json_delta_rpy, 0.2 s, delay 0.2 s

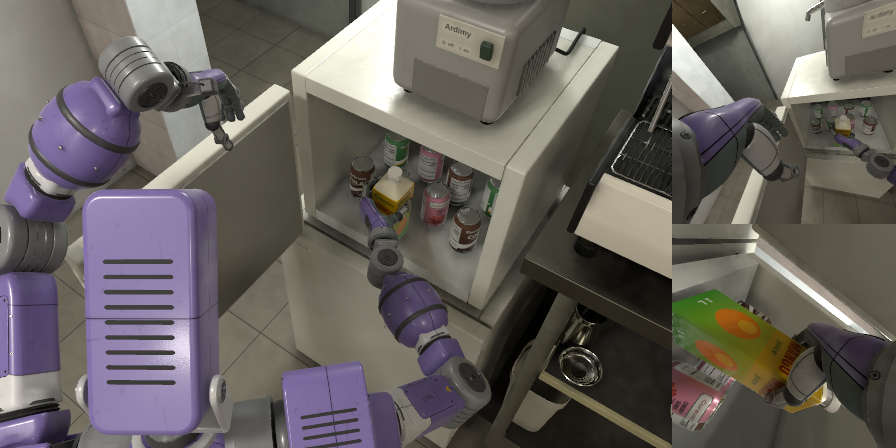R 660 -414 168, 70 -71 -2, 71 70 0, 55, tips 18 10 124, 21 81 125, 4 80 125, -12 81 121. L 508 -99 548, -2 -25 -97, -96 26 -5, 49, tips 15 -15 124, 21 -79 125, 4 -79 125, -12 -80 122. Camera -210 -175 1155, 63 -7 -77, -15 -99 -3

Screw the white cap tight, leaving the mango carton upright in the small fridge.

{"right": {"position": {"x": -22.5, "y": 29.8, "z": 10.9}, "rotation": {"roll": 0.0, "pitch": 0.0, "yaw": -1.6}, "grip": 0.42}, "left": {"position": {"x": 4.0, "y": -20.6, "z": -19.6}, "rotation": {"roll": 2.4, "pitch": 0.1, "yaw": -0.4}}}
